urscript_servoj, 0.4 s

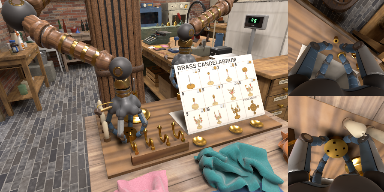R joints 35 68 -115 87 67 -66 -89, 651 -132 36, 0 0 -100, -88 48 0, 73, tips 0 -46 178, 46 0 178, 0 47 178, -47 0 178. L joints 62 76 -128 126 54 -69 65, 445 245 108, 0 0 -100, -98 18 0, 37, tips 0 29 179, 29 0 179, 0 -28 179, -29 0 179. Torso joints 562. Base. Camera 1278 -249 515, -86 27 -44, 32 95 -4
servoj([0.6032, 1.1814, -2.0009, 1.5103, 1.1640, -1.1476, -1.5604]) # right
rq_move(160) # right
set_thumb([0.000, -0.046, 0.178]) # right
set_index([0.046, 0.000, 0.178]) # right
set_middle([0.000, 0.047, 0.178]) # right
set_ring([-0.047, 0.000, 0.178]) # right
servoj([1.0742, 1.3327, -2.2391, 2.1955, 0.9471, -1.2114, 1.1369]) # left
rq_move(206) # left
set_thumb([0.000, 0.029, 0.179]) # left
set_index([0.029, 0.000, 0.179]) # left
set_middle([0.000, -0.028, 0.179]) # left
set_ring([-0.029, 0.000, 0.179]) # left
set_torso([0.562])
set_base([0.000, 0.000, 0.0000])

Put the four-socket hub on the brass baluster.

servoj([0.6387, 1.2700, -1.9504, 1.6564, 1.2134, -1.2359, -1.4975]) # right
rq_move(179) # right
set_thumb([0.000, -0.026, 0.170]) # right
set_index([0.016, 0.000, 0.166]) # right
set_middle([0.000, 0.016, 0.166]) # right
set_ring([-0.016, 0.000, 0.166]) # right
servoj([1.0753, 1.3349, -2.2374, 2.1991, 0.9486, -1.2127, 1.1377]) # left
rq_move(207) # left
set_thumb([0.000, 0.028, 0.178]) # left
set_index([0.030, 0.000, 0.179]) # left
set_middle([0.000, -0.029, 0.179]) # left
set_ring([-0.029, 0.000, 0.178]) # left
set_torso([0.561])
set_base([0.000, 0.000, -0.0001])
